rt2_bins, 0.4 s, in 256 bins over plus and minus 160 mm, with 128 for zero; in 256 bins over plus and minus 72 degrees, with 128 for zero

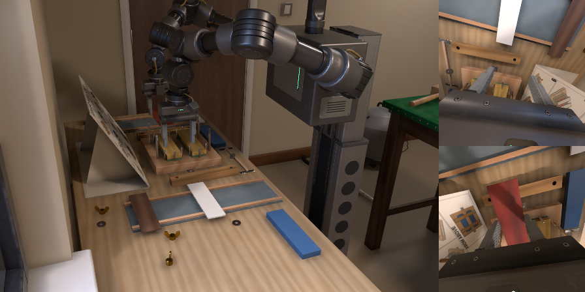R 556 -204 123, 0 -1 -100, -100 -5 0, 51. L 559 140 150, 0 0 -100, 100 6 0, 74. Base. Camera 817 1257 661, -30 -86 -42, -95 32 2

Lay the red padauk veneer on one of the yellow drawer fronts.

0 130 194 139 128 128 128 160 128 128 128 128 128 128 84 128 128 128
